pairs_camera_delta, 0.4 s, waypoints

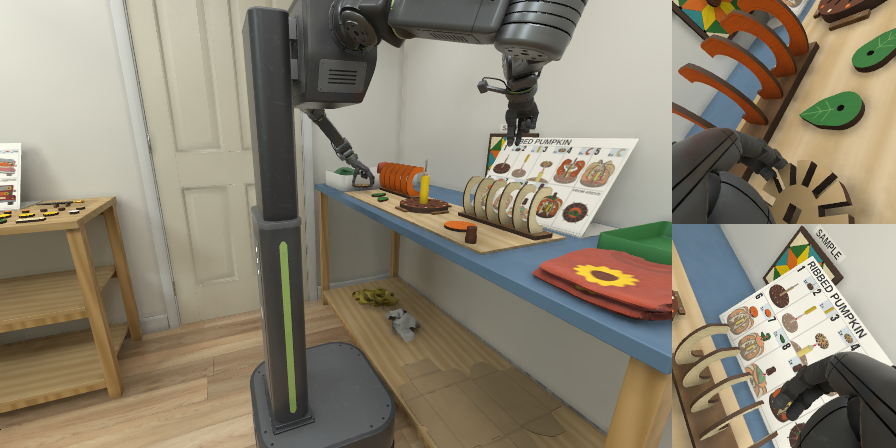R 461 -216 817, 1 96 28, 62 -22 75, 44, tips 13 11 104, 20 68 105, 5 68 106, -9 34 55, -18 33 50. L 128 -193 1515, 1 96 28, -98 -5 20, 76, tips 13 6 104, 20 -83 105, 5 -84 105, -8 -33 50, -18 -33 45. Base. Camera 1088, -1 -96 -28

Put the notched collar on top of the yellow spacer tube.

R: position x=+1 y=+0 z=+1 grip=+1 thumb thumb_x=+0 thumb_y=+0 thumb_z=+0 index index_x=+0 index_y=-1 index_z=+1 middle middle_x=+1 middle_y=+0 middle_z=+0 ring ring_x=+0 ring_y=+1 ring_z=-1 little little_x=+0 little_y=+0 little_z=+0 | L: position x=+5 y=-6 z=-9 rotation rx=-0.1 ry=+0.0 rz=+0.0 grip=-15 thumb thumb_x=+1 thumb_y=-21 thumb_z=+2 index index_x=-1 index_y=+11 index_z=+1 middle middle_x=+0 middle_y=+9 middle_z=+0 ring ring_x=+0 ring_y=-1 ring_z=-2 little little_x=+0 little_y=-1 little_z=-1 | base forward=+0 left=+0 turn_left=+0.0
